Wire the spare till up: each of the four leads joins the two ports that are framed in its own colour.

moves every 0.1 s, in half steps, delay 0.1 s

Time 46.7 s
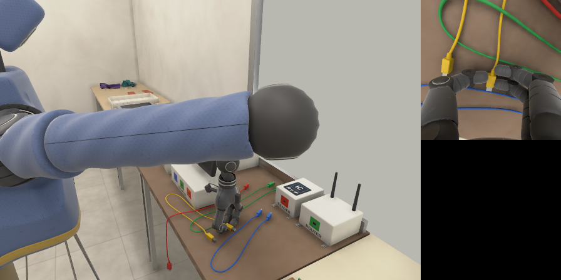C522 R514664450500600500554500584009t500484658i515515659m485516659e525532353

R508444500500498498500e489468487
R530418502500494498500e483456479
R552404501500490500500
R570396502500486500500
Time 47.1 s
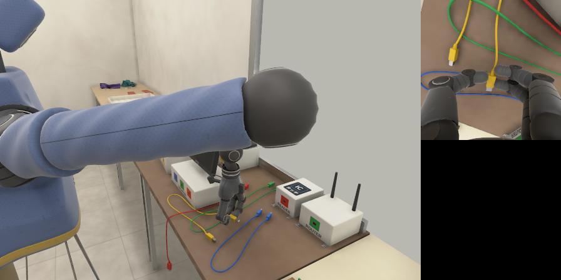C522 R519651450501600501552499586009t500484658i515515659m485516659e523525350

R576400500498486500500e483454485
R578402500498486500500e484454497
R580400502498484500500e486456501
R580402502498484500500e488460507
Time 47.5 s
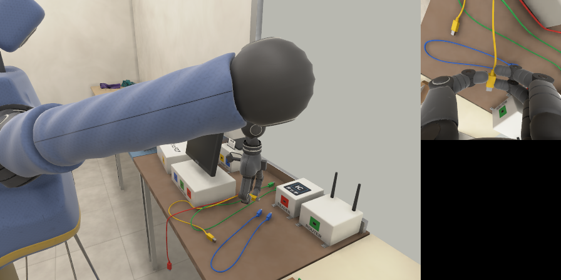C522 R535630450500600501542500591009t500484658i515515659m485516659e519515347

R582402502498486500500e489460513
R582404502498486498500e491460520
R580406502500486498500e489456525
R572412502500486498500e480436533
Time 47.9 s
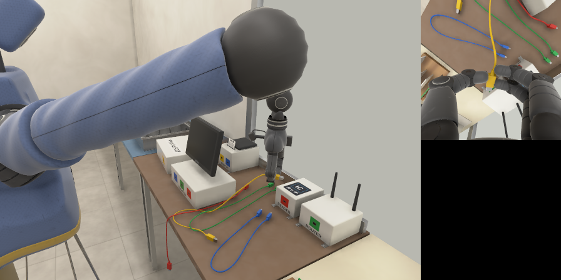C522 R554610450499600500532500595009t500484658i515515659m485516659e516506349

R554426501498486498500e482442533
R508450506498480498500e487464517
R459482510498474498500e492486500
R417504514500466498500e495496488
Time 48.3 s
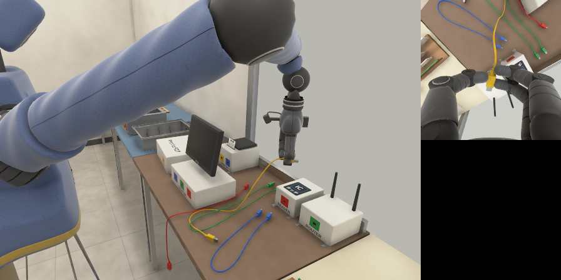C522 R562598451499600500522500598009t500484658i515515659m485516659e512495354

R393514518500462498500e495500484
R379518524500458500500e497502490
R376520527500458502500e500502498
R376522531500460502500e504500506
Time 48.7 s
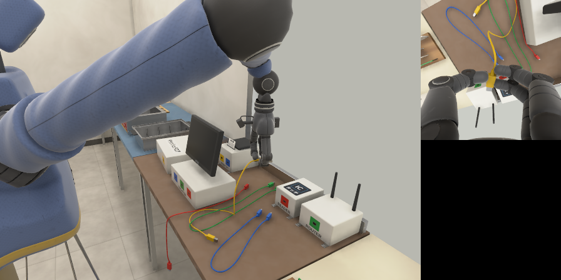C522 R539601455501600500490500600009t500484658i515515659m485516659e511493351

R376524535500462502500e505498516
R380526538500466502500e509500528
R385526546502470502500e510500541
R391526552502476502500e513500553
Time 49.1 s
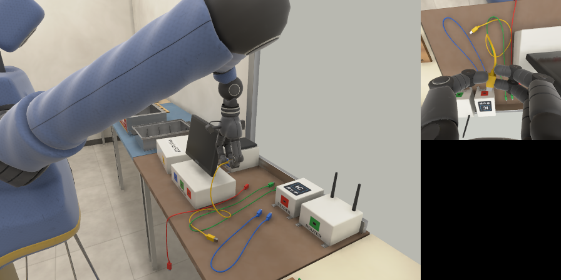C522 R514606462501600500464501593009t500484658i515515659m485516659e511491356

R397526559502480502500e521514563
R400530567502484502500e524520579
R402532575502488502500e521516593
R402532581502490502500e514510607
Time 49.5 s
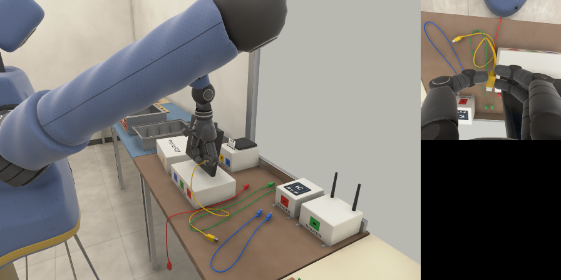C522 R493613475501600501452500587009t500484658i515515659m485516659e514491371

R403532583502492500500e508510615
R409534585502496500500e504512618
R411534587e500516620
R413534592e493520626
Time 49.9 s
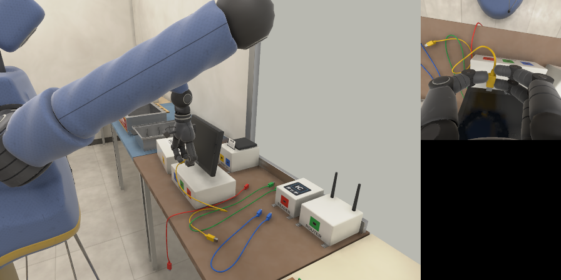C522 R474620492502600501448500585009t500484658i515515659m485516659e515492397

R415534592e489524624
R417534594504500500500e484528621
R419534594e478530619
R419536592e470532621
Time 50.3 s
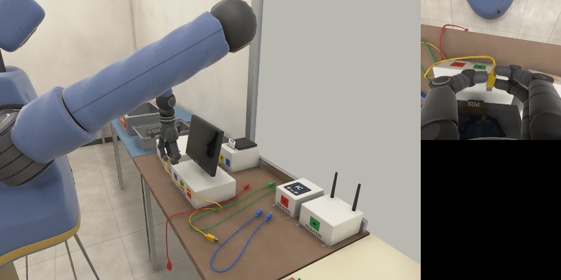C522 R456628512501600502447499585009t500484658i515515659m485516659e512495426

R421538594502502500500e464532618
R423538596502504500500e462538612
R425538596e458540608
R429542596504504500500e452542604
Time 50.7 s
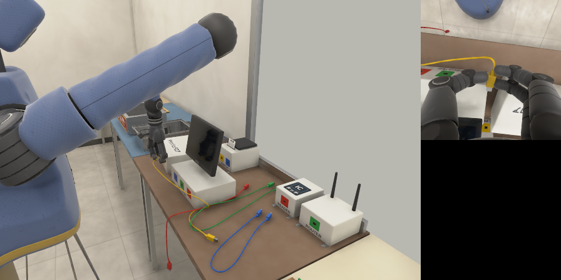C522 R442635529501600502449499586009t500484658i515515659m485516659e503502453

R433544597e451544598
R441550595502504500500e449550593
R455552592502504500500
R482550567
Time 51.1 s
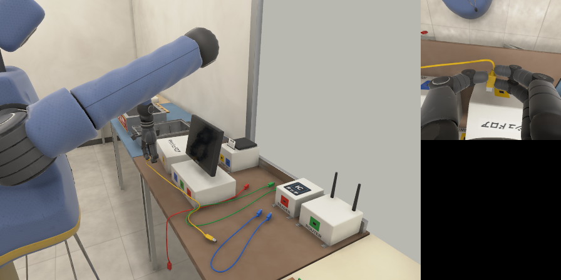C522 R427647552501600502451499587009t500484658i515515659m485516659e491510475

R506542540
R513524515
hold
hold
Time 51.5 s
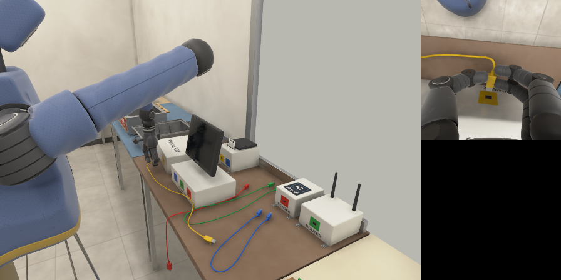C522 R427654560501600503452498588009t500484658i515515659m485516659e487519483

hold
hold
hold
hold
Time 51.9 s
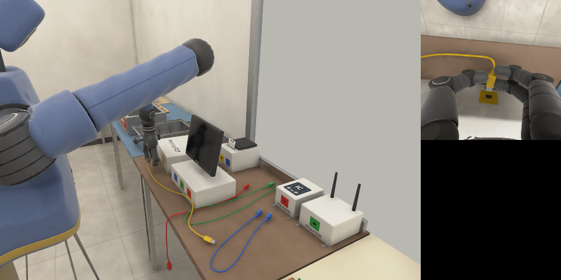C522 R427654560501600503452498588009t500484658i515515659m485516659e488518483

hold
hold
hold
hold
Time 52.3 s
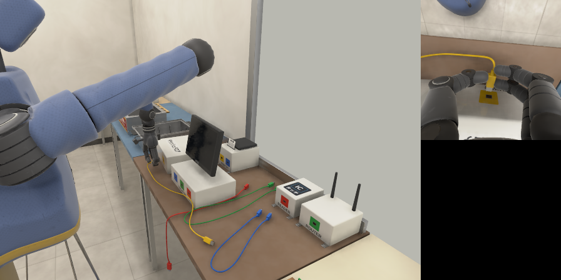C522 R427654560501600503452498588009t500484658i515515659m485516659e488518483

hold
R506498506
R513496511500502500500
R513496511
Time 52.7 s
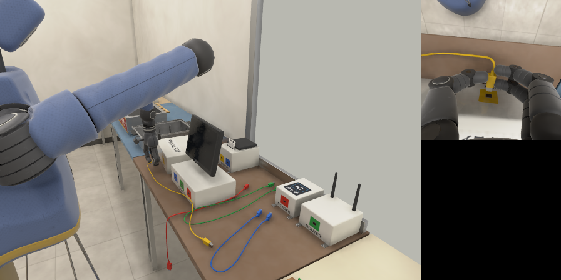C522 R428654561501600503452498588009t500484658i515515659m485516659e488519483

R510498507
R504498502
R500498500
R502498500
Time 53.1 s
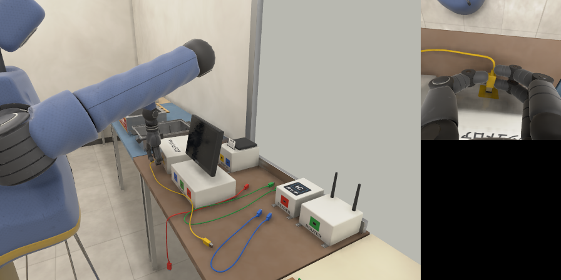C522 R430654562501600503453498588009t500484658i515515659m485516659e489519482

R504500502
R504500502
R504500502
R504498502
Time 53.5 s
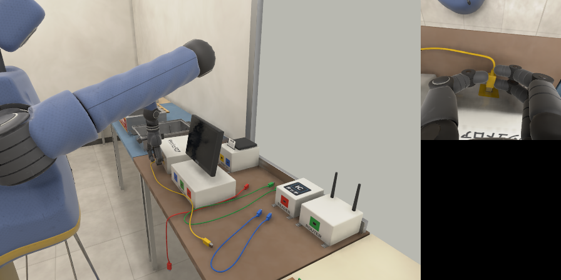C522 R431654562501600503452498588009t500484658i515515659m485516659e489519482

R504498500e498496500
hold
hold
hold
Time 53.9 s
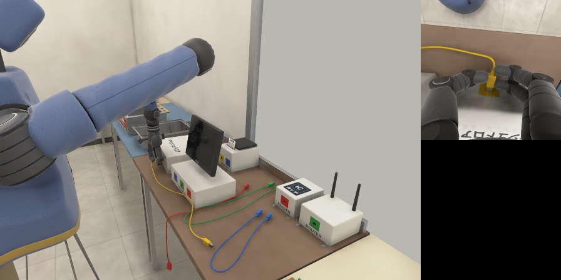C522 R432654562501600503452498588009t500485658i515515659m485517660e488518482

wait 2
R502496502t500514492i500489495m500487494
Rt500522485i500482490m500480489
R504496502t500524483i500481489m500478488
R506498502i500481489
R508498504t500524482
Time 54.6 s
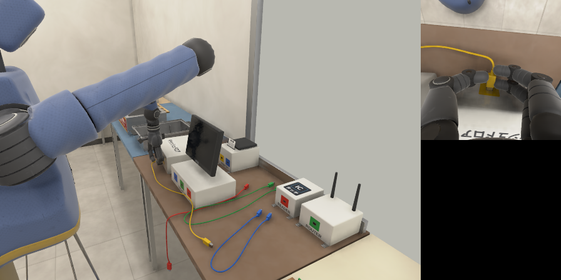C522 R432654562501600503452498588007t500485658i515513658m485516660e488518482

R510498505i500481489
R510498505
R512498505
R514498507
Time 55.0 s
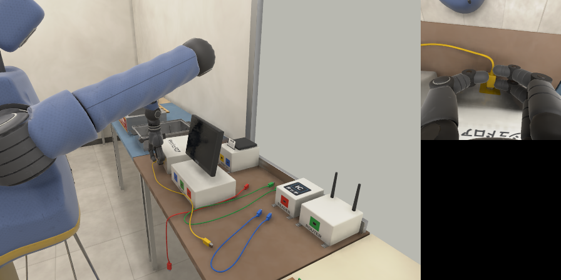C522 R433654563501600503452498588007t500485658i515513658m485516660e489518482

R516498507
R516498507
R516496507
R516496507
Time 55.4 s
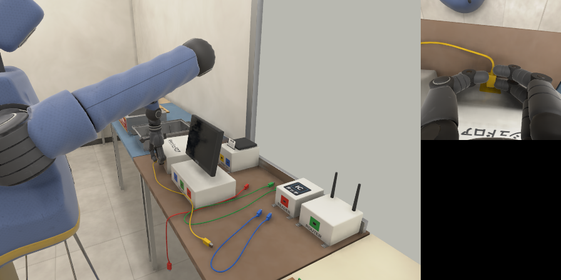C522 R434654563501600503452498588007t500485658i515513659m485516660e489519482

hold
Rt500525482m500477487
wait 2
R506498504
R500498502
R498498500
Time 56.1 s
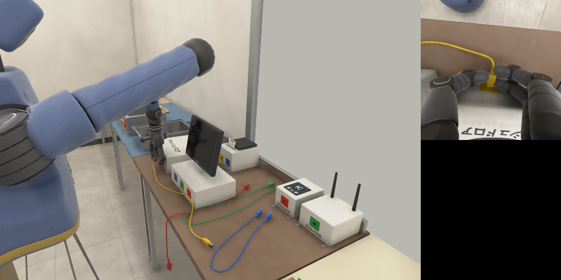C522 R434654563501600503453498588007t500485658i515513659m485516660e489519482

R496498500
hold
hold
hold
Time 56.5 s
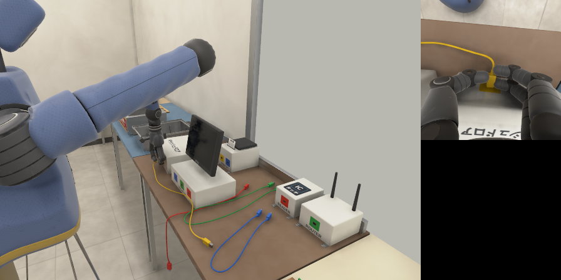C522 R434654563501600503453498588006t500486658i515513659m485516660e489519482

hold
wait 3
Rt500517488i500487493m500484491
Rt500503496i500499498m500496497
Rt500493501i500507501m500504500
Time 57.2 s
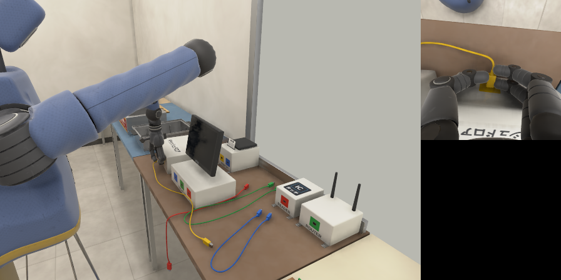C522 R434654563501600503453497588007t500486658i515513659m485516660e489519481

Rt500491501i500508501m500506500
Rt500491501i500509502m500506500
R498498498t500496500i500504501m500503500
hold
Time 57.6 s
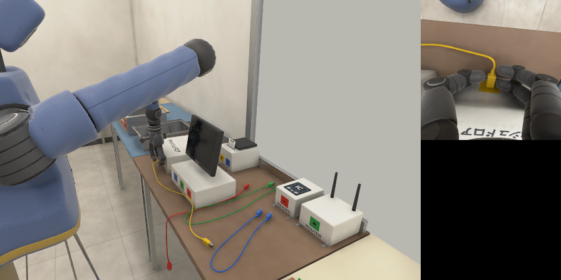C522 R434654563501600503452498588023t500476659i515522660m485522660e489519481

Rt500501500i500499500m500499500
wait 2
R496484500t500505500i500496500m500496500
R494472500i500495500m500495500
R494464498t500504500i500495500m500495500
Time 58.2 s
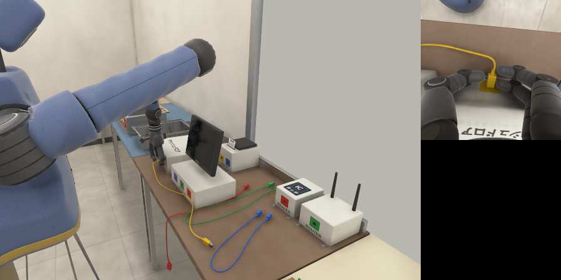C522 R434654563501600503452498588022t500477659i515521660m485521660e489518481

R494464498t500503500i500495500m500495500e496476494
R494464498t500503500i500495500m500495500
R494464498t500503500i500495500m500495500
R500456500t500504500i500495500m500495500
